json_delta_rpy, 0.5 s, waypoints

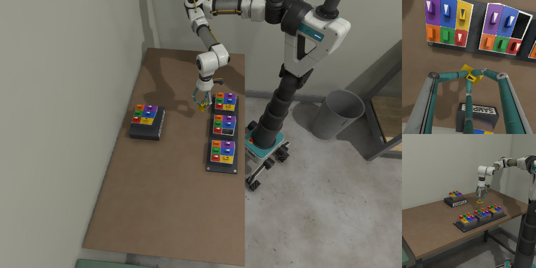R 435 -237 984, 2 -3 -100, 93 36 0, 10, tips 0 -10 198, 10 6 199, -11 6 199. Base. Camera 944 307 1946, -34 -37 -86, -74 67 0

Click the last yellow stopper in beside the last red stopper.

{"arm": {"position": {"x": -6.4, "y": 153.6, "z": -0.2}, "rotation": {"roll": 2.3, "pitch": -1.6, "yaw": -54.8}, "grip": 0.00, "thumb": {"thumb_x": 0.0, "thumb_y": 12.6, "thumb_z": -4.7}, "index": {"index_x": -22.0, "index_y": -10.0, "index_z": -9.0}, "middle": {"middle_x": 22.0, "middle_y": -9.0, "middle_z": -9.0}}, "base": {"forward": -0.2, "left": 0.4, "turn_left": 0.0}}
